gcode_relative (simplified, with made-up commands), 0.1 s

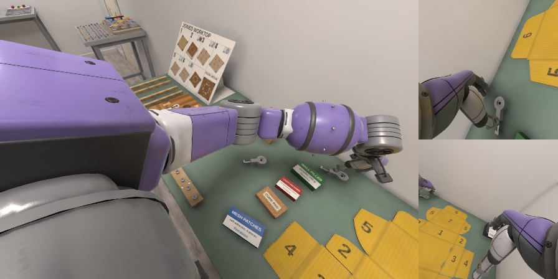R 277 -417 400, 0 0 -100, 99 -17 0, 96, tips 15 -12 123, 21 106 124, 4 106 125, -13 107 122. L 629 6 60, 8 21 -98, -86 51 4, 57, tips 15 -11 124, 24 -83 125, 6 -83 126, -10 -40 66. Base. Head 53 49. Camera 114 62 505, 39 52 -76, 80 -60 0

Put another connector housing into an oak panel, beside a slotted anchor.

T2 G91 G1 X0.4 Y-1.5 Z-0.2 A-3.3 B0.8 C2.3 S57.5
